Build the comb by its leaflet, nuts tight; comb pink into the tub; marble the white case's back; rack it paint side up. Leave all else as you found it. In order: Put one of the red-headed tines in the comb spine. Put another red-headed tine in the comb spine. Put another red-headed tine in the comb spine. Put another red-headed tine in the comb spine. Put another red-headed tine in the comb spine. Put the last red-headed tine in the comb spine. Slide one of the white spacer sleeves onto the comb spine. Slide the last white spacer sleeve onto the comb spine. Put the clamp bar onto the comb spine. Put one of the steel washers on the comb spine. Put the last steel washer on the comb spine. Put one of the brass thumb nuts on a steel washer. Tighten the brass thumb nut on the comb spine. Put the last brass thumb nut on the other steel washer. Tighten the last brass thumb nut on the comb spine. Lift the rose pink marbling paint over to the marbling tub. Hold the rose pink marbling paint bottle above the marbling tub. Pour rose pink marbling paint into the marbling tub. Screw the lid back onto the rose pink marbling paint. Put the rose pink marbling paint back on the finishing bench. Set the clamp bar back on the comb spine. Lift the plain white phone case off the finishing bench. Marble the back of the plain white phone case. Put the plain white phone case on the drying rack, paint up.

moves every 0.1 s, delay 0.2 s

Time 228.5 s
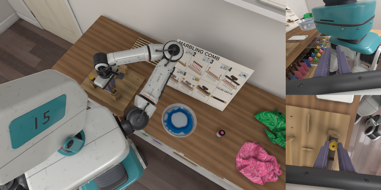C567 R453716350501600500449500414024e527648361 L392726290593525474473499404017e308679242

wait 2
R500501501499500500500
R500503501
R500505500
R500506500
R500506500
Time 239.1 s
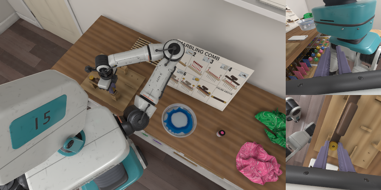C567 R453720351500600500538500592024e527644360 L392726290593525474473499404017e308679242

R500501500500553500500
R500501501500553500500e499494498
R500501501500554500500
R500501500500554500500
R500501500500554500500e498493498
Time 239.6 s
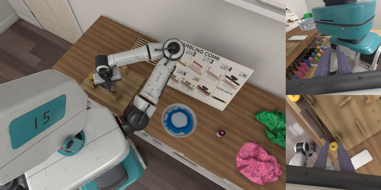C567 R453720351500600500599500516024e527642359 L392726290593525474473499404017e308679242

R500501500500553500500
R500501500500552500510
R500501500500543500500e499494497
R500501500500531500500
R500501500500517500500
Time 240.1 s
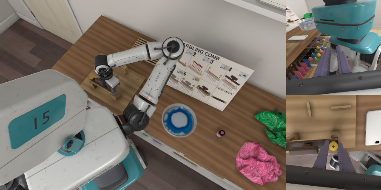C567 R453720351500600500559499419024e526638358 L392726290593525474473499404017e308679242

hold
hold
R500500500500500500500
hold
hold
R500499500500485500500
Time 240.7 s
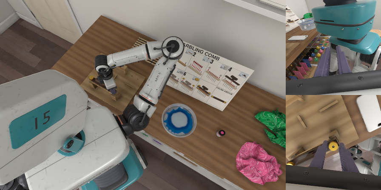C567 R453721351500600500540499408034e526637357 L392726290593525474473499404017e308679242

R500499500500470500500
R500500500500458500500
R500501500500450500500e501504502
R500500500500447500500
R500500500500447500500
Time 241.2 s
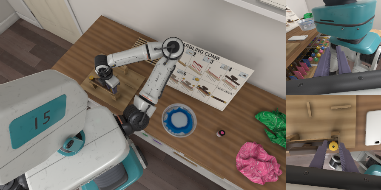C567 R453721351501600500585499447034e526639358 L392726290593525474473499404017e308679242

R500500500500447501500e502506501
R500500500500446501500
R500500500500446500500
R500500500500447500500e500505501
R500500500500447500500
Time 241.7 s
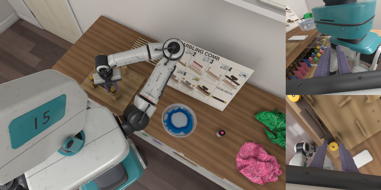C567 R453720351500600500594500535034e527642359 L392726290593525474473499404017e308679242

R500499500500446501500
R500500500500446501500e501503500
R500500500500447500500
R500500500500447500500
R500500501500446500500
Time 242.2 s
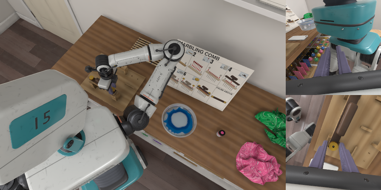C567 R453720351499600500519500598034e527645360 L392726290593525474473499404017e308679242

R500500500500446500500e501502501
R500500500500446500500
R499500500500446500500
R500500500500447500500
R500500500500447501500e501503500
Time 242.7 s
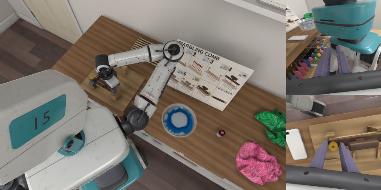C567 R453720351500600499425500567034e527647361 L392726290593525474473499404017e308679242

R500500500500447501500
R500500500500446500500
R500500500500446500500e498501501
R500500500500447500500
R500500500500447500500
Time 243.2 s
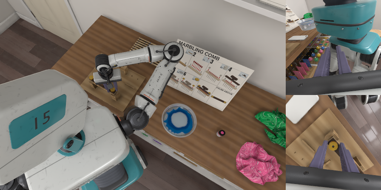C567 R453720351500600499404499471034e527650361 L392726290593525474473499404017e308679242

R500500500500446500500
R500500500501448500466e500502501
R501500500501457500500
R500500500500469500500
R500500500500483500500
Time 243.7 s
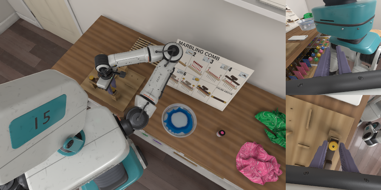C567 R453720351500600499478499402034e527652362 L392726290593525474473499404017e308679242

hold
hold
hold
hold
R500500500500515500500
R500500500500530500500e501496499
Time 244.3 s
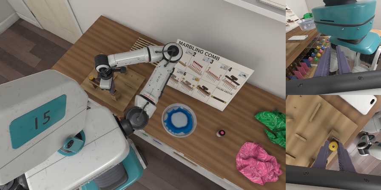C567 R453720351501600499493499400025e527652362 L392726290593525474473499404017e308679242

R500500500500542500500
R500500500500550500500
R500500500500553500500e501496498
R500500500500553500500
R500500500500553500500
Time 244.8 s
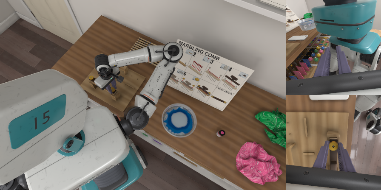C567 R453720351500600499430499429025e527651362 L392726290593525474473499404017e308679242

R500500500500554500500e500494498
R500500500499554500500
R500500500499553500500
R500500500500554499500
R500500500500554499500e499493499
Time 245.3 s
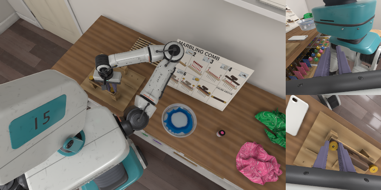C567 R453720351499600499402499522025e528649361 L392726290593525474473499404017e308679242

R500500500499553500500
R500500500499553500500
R500500500500554499500e498495500
R500500500500554499500
R500500500500554500500e499494498
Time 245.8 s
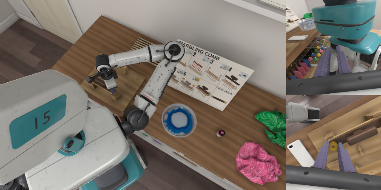C567 R453720351499600499468500595025e528647360 L392726290593525474473499404017e308679242

R500500500500554500500
R500500500500553500500
R500500501500553500500e499493498
R500500501500554500500
R500500500500554500500
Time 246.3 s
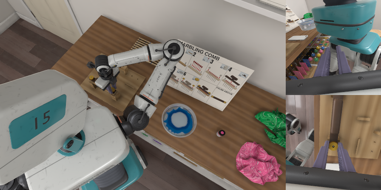C567 R453720351500600500572500570025e527643359 L392726290593525474473499404017e308679242

R500500500500553500500
R500500500500553500500e499492497
R500500500500554500500
R500500500500554500500
R500500500500554500500
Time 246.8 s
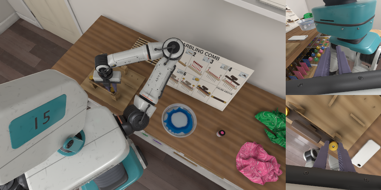C567 R453720351501600500597499475025e526640358 L392726290593525474473499404017e308679242

R500500500500552500510e499493497
R500500500500543500500
R500500500500531500500
R500500500500517500500
hold
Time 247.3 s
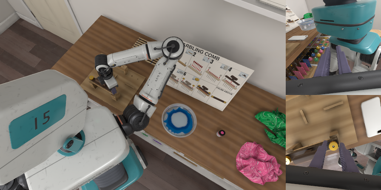C567 R453720351500600499549499413035e526638358 L392726290593525474473499404017e308679242

hold
hold
hold
R500500500500486500500
R500500500500470500500
R500501500500458500500e500503502
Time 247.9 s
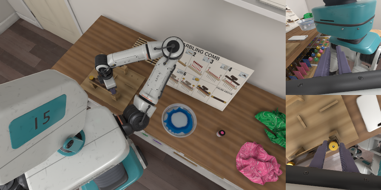C567 R453720351500600499543499410035e526638357 L392726290593525474473499404017e308679242

R500501500500450500500
R500500500500447501500
R500500500500447501500e502506501
R500500500501447500500
R499500500501446500500
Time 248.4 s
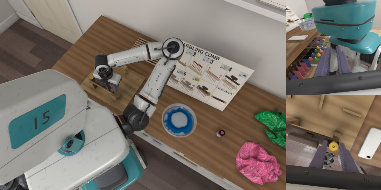C567 R453720351500600499597500475035e526641359 L392726290593525474473499404017e308679242

R500500500500446500500e502505501
R501500500499446500500
R500500500500447500500
R499500500500447501500e502505501
R500501500500446501500
